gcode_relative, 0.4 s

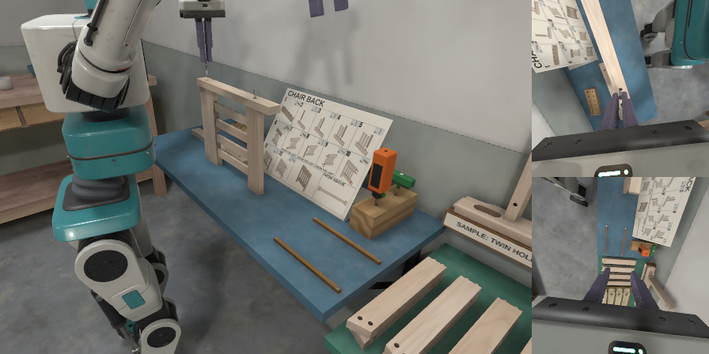R 447 -350 540, 17 -14 -98, 96 23 14, 48. L 352 207 372, 0 1 -100, -100 -9 0, 8. Base. Camera 97 -910 563, 34 81 -49, 92 -38 1

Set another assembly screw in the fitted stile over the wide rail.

T2 G91 G1 X-1.3 Y-0.2 Z-8.0 A0.0 B0.0 C0.0 S0.4
